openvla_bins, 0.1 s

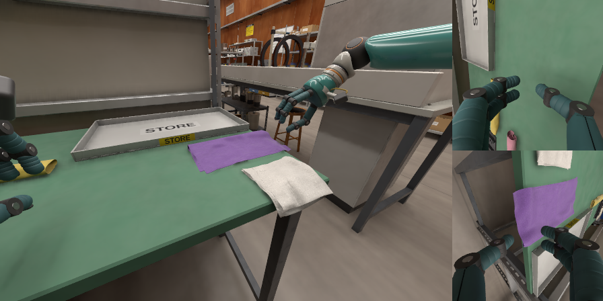R 175 -82 469, -67 70 25, -68 -44 -59, 39, tips 0 -29 146, 12 27 147, -12 28 146. L -233 38 179, -21 42 88, 40 86 -31, 22, tips 0 20 145, 12 -19 146, -12 -19 146. Base. Head -26 29. Camera 206, 0 -88 -48

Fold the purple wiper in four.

132 131 131 125 124 138 81 128 128 128 128 128 128 128 128 128 128 128 128 128 128 128 46 128 128 128 128 128 128 128 128 128 128 128 128 128 128
